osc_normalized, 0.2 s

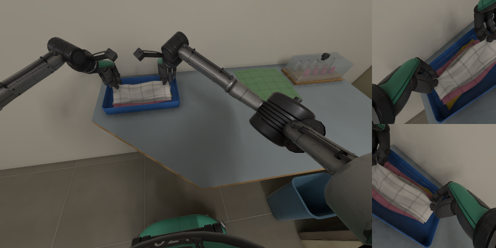R 663 -5 73, 0 7 -100, 99 14 1, 0, tips 15 44 122, 21 55 125, 4 54 124, -13 50 122, -27 52 109. L 657 186 76, -1 -9 -100, -99 14 -1, 0, tips 15 -44 122, 21 -57 126, 4 -54 125, -12 -50 121, -28 -52 109. Base. Head -9 46. Camera 131 -12 471, 60 -10 -80, -15 -99 2

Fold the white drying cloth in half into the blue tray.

[0.052, -0.004, -0.038, 0.000, 0.000, 0.000, 1.00, 0.000, 0.000, 0.000, 0.000, 0.000, 0.000, 0.000, 0.000, 0.000, 0.000, 0.000, 0.000, 0.000, 0.000, 0.000, 0.048, -0.001, -0.036, 0.000, 0.000, 0.000, 1.00, 0.000, 0.000, 0.000, 0.000, 0.000, 0.000, 0.000, 0.000, 0.000, 0.000, 0.000, 0.000, 0.000, 0.000, 0.000, 0.000, 0.000, 0.000, 0.000, 0.000]
